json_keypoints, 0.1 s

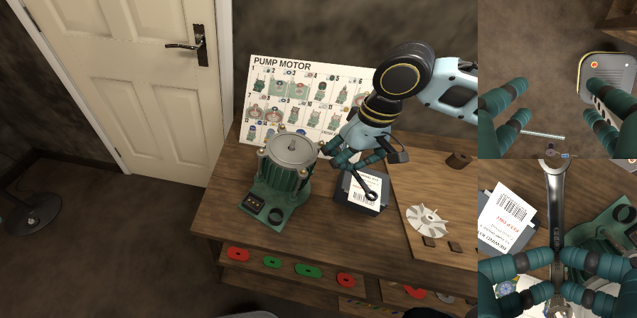R 400 -287 189, 0 0 -100, -9 100 0, 3, tips 19 -10 109, 19 9 109, -19 10 109, -19 -10 109. L 303 400 241, 0 0 -100, 0 -100 0, 56, tips 19 36 131, 19 -36 131, -19 -37 131, -19 36 131. Base. Head -7 49. Camera 130 -9 555, 65 -8 -75, -12 -99 0
{"right": {"points": [399.5, -286.7, 309.3, 400.7, -298.4, 189.3, 398.5, -275.1, 189.3], "thumb": [18.6, -10.1, 108.7], "index": [18.6, 9.5, 108.6], "middle": [-18.6, 10.2, 108.9], "ring": [-18.6, -10.4, 108.9]}, "left": {"points": [302.7, 400.4, 361.2, 303.2, 361.9, 241.3, 303.0, 438.1, 241.1], "thumb": [18.8, 36.0, 131.0], "index": [18.6, -36.4, 130.9], "middle": [-18.6, -36.5, 130.9], "ring": [-18.6, 36.3, 131.0]}, "base": [0.0, 0.0, 0.000], "head": [-0.122, 0.850]}

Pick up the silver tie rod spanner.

{"right": {"points": [399.5, -286.3, 313.9, 400.5, -296.4, 193.9, 398.7, -276.4, 193.9], "thumb": [18.6, -3.5, 103.6], "index": [18.6, 0.2, 101.4], "middle": [-18.6, -0.5, 100.8], "ring": [-18.6, -0.3, 100.8]}, "left": {"points": [302.8, 400.3, 361.2, 303.4, 361.9, 241.3, 303.2, 438.0, 241.1], "thumb": [18.8, 36.2, 131.0], "index": [18.6, -36.6, 130.9], "middle": [-18.6, -36.7, 130.9], "ring": [-18.6, 36.1, 131.0]}, "head": [-0.124, 0.850]}
